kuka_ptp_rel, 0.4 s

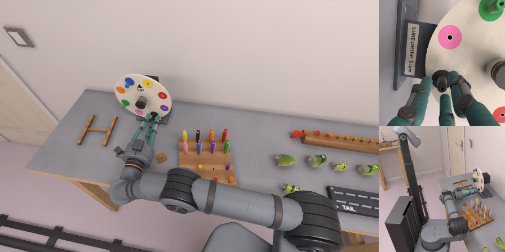R joints -12 -97 83 52 -126 106 140, 325 601 83, 92 39 0, -30 72 62, 29. Torso joints 723. Base. Camera 3 210 669, 51 33 -79, 55 -84 0

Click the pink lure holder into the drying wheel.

PTP_REL {A1 6.91, A2 -11.38, A3 -9.52, A4 7.39, A5 10.04, A6 -3.17, A7 -1.38}
